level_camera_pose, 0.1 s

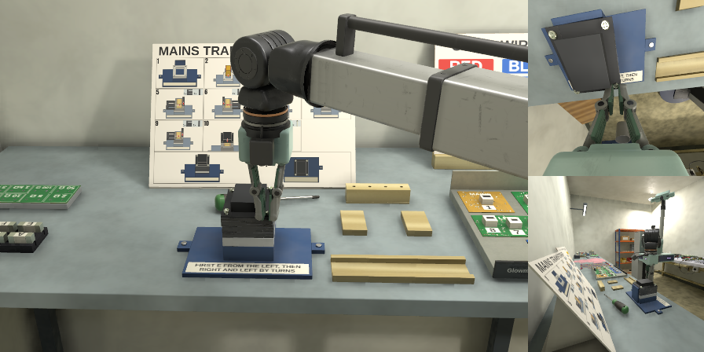R -2 402 769, 0 100 1, 99 0 -16, 7. Base. Camera 505, -1 41 91, 100 2 0
R500601442500600501599500484007 B500500500

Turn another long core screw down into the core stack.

R500601442500600501599500483022
